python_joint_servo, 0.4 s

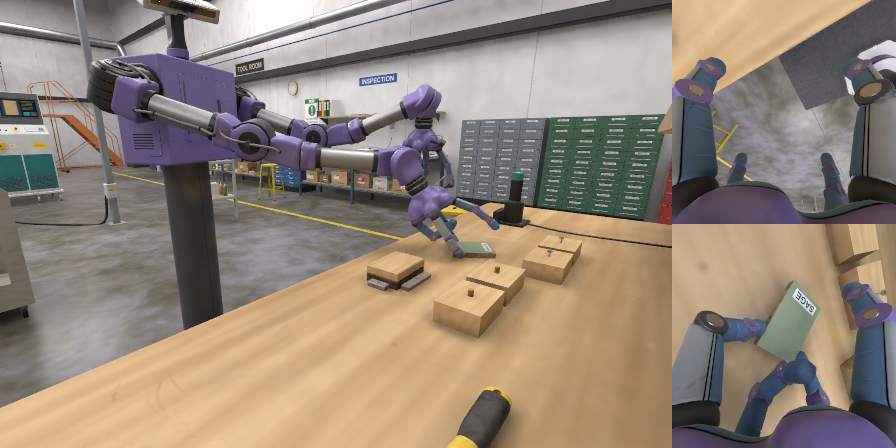R joints 63 -18 21 -1 -60 121, 901 -11 25, 58 4 -82, 9 -100 1, 64, tips 0 -47 177, 110 0 179, 0 37 188, 26 0 114. L joints 64 1 48 53 -150 141, 764 306 161, -3 15 -99, -11 -98 -15, 195, tips 0 110 179, 110 0 179, 0 -110 179, -110 0 179. Camera 885 -952 321, -32 91 -26, 94 33 0
right.servo_j([1.100, -0.316, 0.375, -0.022, -1.051, 2.115])
right.gripper.move(0.064)
right.move_thumb(0.000, -0.047, 0.177)
right.move_index(0.110, 0.000, 0.179)
right.move_middle(0.000, 0.037, 0.188)
right.move_ring(0.026, 0.000, 0.114)
left.servo_j([1.123, 0.011, 0.836, 0.916, -2.617, 2.469])
left.gripper.move(0.195)
left.move_thumb(0.000, 0.110, 0.179)
left.move_index(0.110, 0.000, 0.179)
left.move_middle(0.000, -0.110, 0.179)
left.move_ring(-0.110, 0.000, 0.179)

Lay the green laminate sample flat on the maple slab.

right.servo_j([0.990, -0.307, 0.681, 0.114, -1.270, 2.023])
right.gripper.move(0.071)
right.move_thumb(0.000, -0.067, 0.180)
right.move_index(0.109, 0.000, 0.179)
right.move_middle(-0.003, 0.026, 0.185)
